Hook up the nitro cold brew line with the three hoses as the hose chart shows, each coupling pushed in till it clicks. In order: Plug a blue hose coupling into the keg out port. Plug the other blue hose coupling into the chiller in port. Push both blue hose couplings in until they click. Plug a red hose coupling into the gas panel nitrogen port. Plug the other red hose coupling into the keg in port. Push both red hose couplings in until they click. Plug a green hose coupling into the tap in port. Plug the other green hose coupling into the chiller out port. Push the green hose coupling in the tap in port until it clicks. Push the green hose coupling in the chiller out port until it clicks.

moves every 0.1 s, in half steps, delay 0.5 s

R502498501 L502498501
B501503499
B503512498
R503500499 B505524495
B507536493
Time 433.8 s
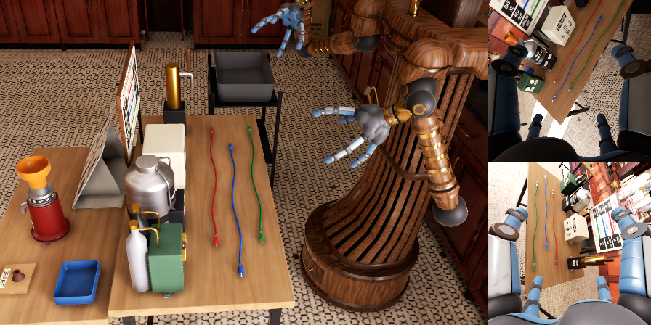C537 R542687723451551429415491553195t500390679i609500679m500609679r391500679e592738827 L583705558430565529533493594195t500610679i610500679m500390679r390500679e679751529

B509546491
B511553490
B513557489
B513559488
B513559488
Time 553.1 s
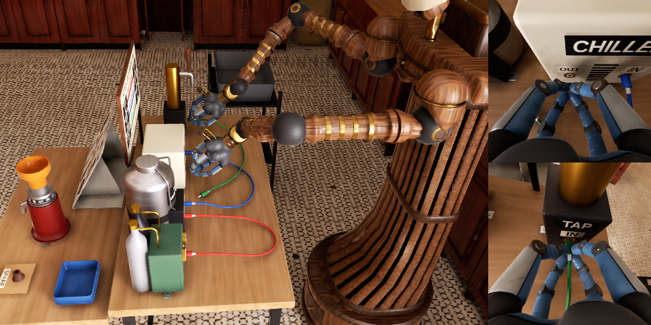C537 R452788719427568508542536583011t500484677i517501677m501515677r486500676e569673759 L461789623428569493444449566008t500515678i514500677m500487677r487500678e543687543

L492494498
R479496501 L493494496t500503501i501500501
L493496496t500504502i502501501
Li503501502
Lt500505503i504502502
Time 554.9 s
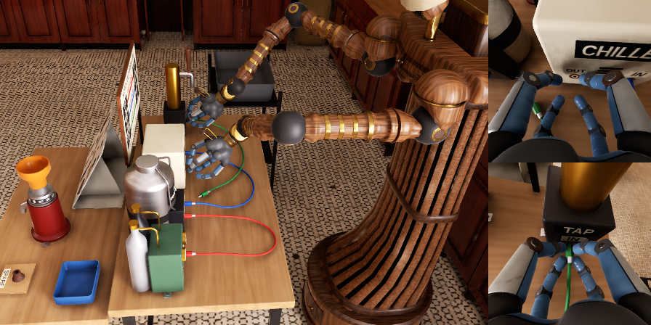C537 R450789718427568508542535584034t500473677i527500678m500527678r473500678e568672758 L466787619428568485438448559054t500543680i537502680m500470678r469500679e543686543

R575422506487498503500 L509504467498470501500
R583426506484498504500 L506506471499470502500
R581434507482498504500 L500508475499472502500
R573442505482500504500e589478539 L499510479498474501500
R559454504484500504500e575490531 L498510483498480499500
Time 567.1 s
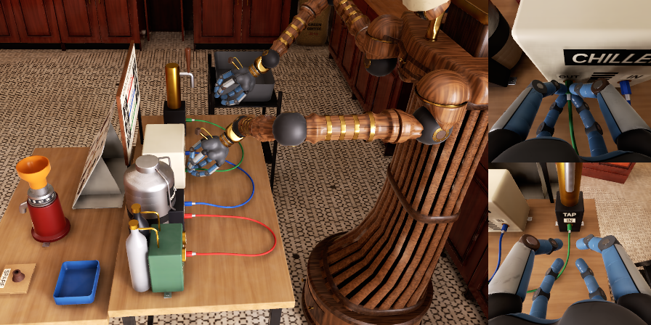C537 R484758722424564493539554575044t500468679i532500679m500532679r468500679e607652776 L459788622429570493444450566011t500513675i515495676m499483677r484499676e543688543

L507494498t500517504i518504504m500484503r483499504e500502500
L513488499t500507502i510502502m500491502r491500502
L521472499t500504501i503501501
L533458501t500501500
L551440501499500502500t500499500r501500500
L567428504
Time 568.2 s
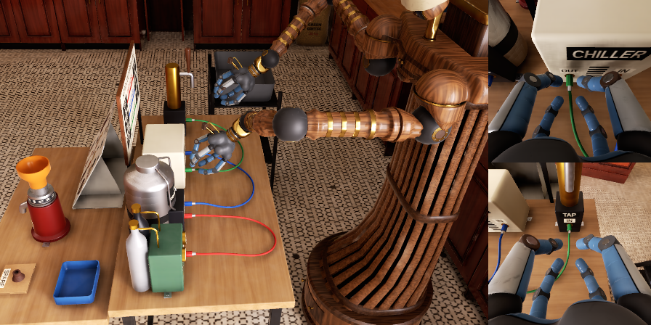C537 R483758722424564493539554575044t500468679i532500679m500532679r468500679e607652776 L468778623428569493445448566045t500532679i532500679m500468679r468500679e544677539

L539474502
L521486499
L511492499
hold
hold
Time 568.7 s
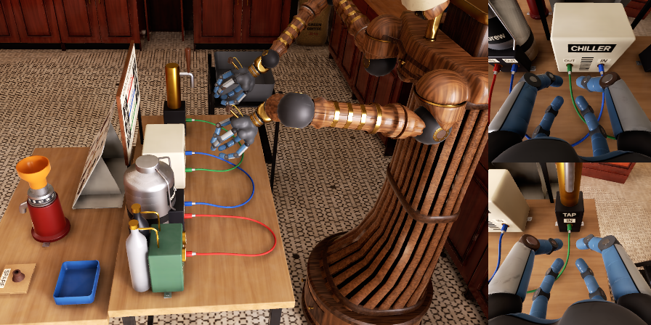C537 R483758722424564493539554575044t500468679i532500679m500532679r468500679e607652776 L489760625425565493447446566044t500532679i532500679m500468679r468500679e546665538

hold
hold
hold
hold
hold
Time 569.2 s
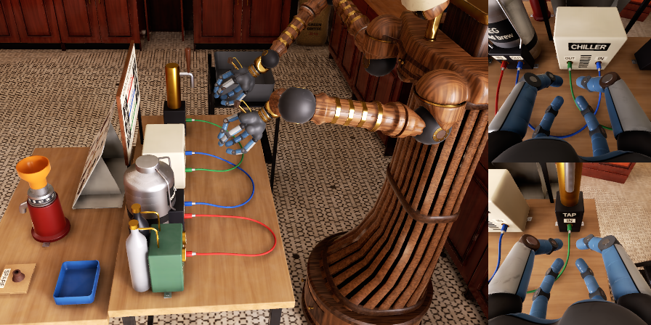C537 R483758722424564493539554575044t500468679i532500679m500532679r468500679e607652776 L492758625424565492447446566044t500532679i532500679m500468679r468500679e546664538

hold
hold
hold
hold
hold
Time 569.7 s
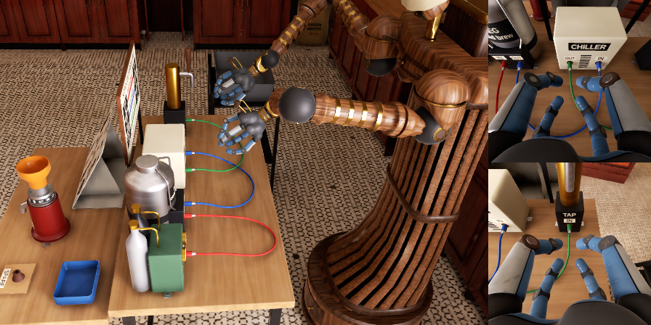C537 R483758722424564493539554575044t500468679i532500679m500532679r468500679e607652776 L492758625424565492447446566044t500532679i532500679m500468679r468500679e546664538

hold
hold
hold
hold
hold
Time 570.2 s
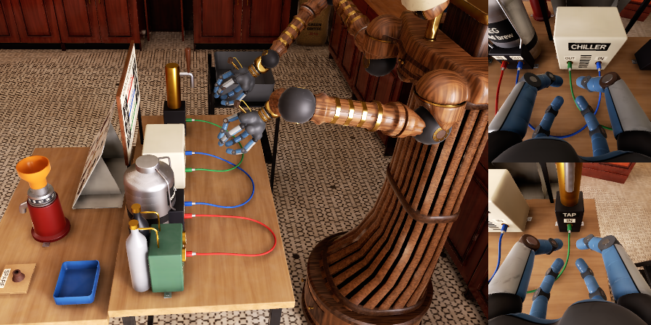C537 R483758722424564493539554575044t500468679i532500679m500532679r468500679e607652776 L492758625424565492447446566044t500532679i532500679m500468679r468500679e546664538

done
